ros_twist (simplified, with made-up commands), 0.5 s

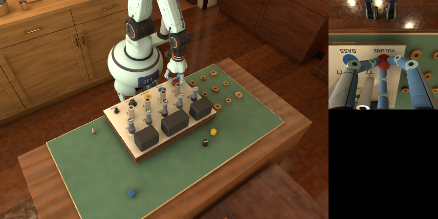R 277 23 86, 0 0 -100, 50 87 0, 18, tips 0 -16 144, 16 9 144, -14 8 143. Base. Camera 1014 -583 999, -52 38 -77, 57 82 3

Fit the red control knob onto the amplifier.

twist: {linear: {x: -0.001, y: -0.001, z: 0.023}, angular: {x: 0.00, y: 0.00, z: 0.00}}
gripper: {position: 0.018}
thumb: {thumb_x: 0.000, thumb_y: -0.067, thumb_z: 0.043}
index: {index_x: 0.081, index_y: 0.045, index_z: 0.070}
middle: {middle_x: -0.078, middle_y: 0.043, middle_z: 0.067}
cmd_vel: {linear: {x: 0.000, y: 0.000}, angular: {z: 0.000}}
